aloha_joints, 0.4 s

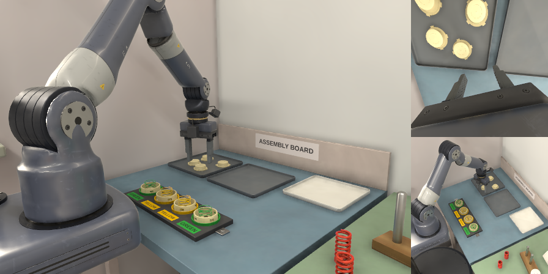R joints -20 51 80 0 49 -2, 527 175 62, 0 0 -100, 38 -93 0, 63. Torso joints 522. Base. Camera -101 -600 365, 63 74 -23, 76 -65 -4
[-0.357, 0.893, 1.392, 0.000, 0.859, -0.032, 0.57, 0.522, 0.000, 0.000, 0.000]

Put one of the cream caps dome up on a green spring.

[-0.413, 1.021, 1.179, 0.004, 0.935, 0.012, 0.57, 0.522, 0.000, 0.000, 0.000]
